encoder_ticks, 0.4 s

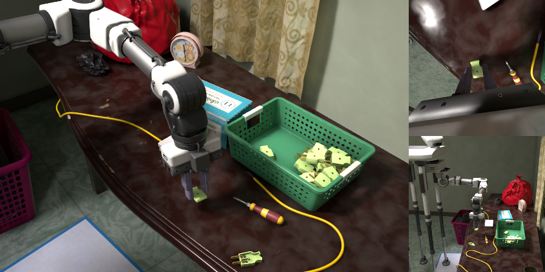R joints -13 86 95 106 -84 -78 6, 611 -349 50, 0 -15 -99, 99 -16 2, 25. Torso joints 599. Camera 232 -852 697, 49 61 -62, 78 -62 0
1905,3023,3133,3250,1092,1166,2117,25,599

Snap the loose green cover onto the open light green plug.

1999,3075,3102,3172,1028,1116,2508,0,597
